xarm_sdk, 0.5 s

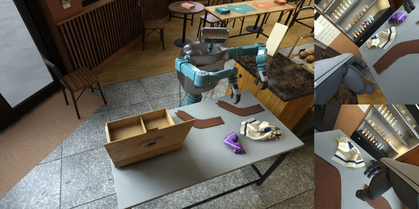R 485 49 150, 5 -1 -100, 99 -16 5, 51, tips 15 13 124, 22 79 125, 4 79 125. L 418 345 150, 0 0 -100, -100 3 0, 42, tips 15 -18 124, 22 -75 125, 4 -75 125. Base. Camera 1301 -846 1162, -68 22 -70, 32 95 -2
right.set_servo_cartesian([484.8, 49.1, 150.2, 177.0, -0.1, 80.9])
right.set_gripper_position(452)
right.move_thumb(15.4, 13.3, 124.5)
right.move_index(21.5, 79.3, 125.3)
right.move_middle(4.4, 79.3, 124.9)
left.set_servo_cartesian([417.8, 344.8, 149.8, 179.9, 0.0, -91.9])
left.set_gripper_position(373)
left.move_thumb(15.0, -18.3, 124.2)
left.move_index(21.5, -75.4, 125.3)
left.move_middle(3.6, -75.5, 125.4)
base.move(0.0, 0.0, 0.0)

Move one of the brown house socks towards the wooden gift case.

right.set_servo_cartesian([436.7, 51.6, 111.8, 178.5, 0.1, 101.2])
right.set_gripper_position(368)
right.move_thumb(15.4, 19.7, 123.9)
right.move_index(21.0, 74.5, 124.8)
right.move_middle(4.0, 75.7, 125.3)
left.set_servo_cartesian([465.8, 332.6, 112.1, 179.9, -0.1, -91.0])
left.set_gripper_position(383)
left.move_thumb(15.1, -18.0, 124.3)
left.move_index(21.5, -75.7, 125.2)
left.move_middle(3.6, -75.7, 125.3)
base.move(0.0, -0.2, 0.0)
